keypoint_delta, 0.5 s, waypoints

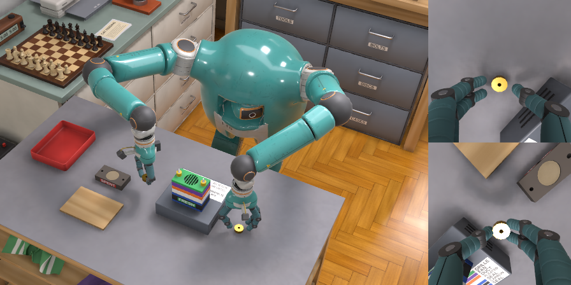R -162 1290 1220, 0 100 0, -39 0 92, 19, tips 0 -18 145, 12 19 146, -12 17 146. L 119 1335 1080, 1 100 0, -100 1 -6, 39, tips 0 28 145, 12 -28 146, -12 -28 146. Base. Camera 1366, 2 68 73, 100 -3 0

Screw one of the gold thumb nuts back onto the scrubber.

R538387481494501514506501486t500513495i500488496m500492497 L500514500526499499473500500t500487500i500515501m500514501
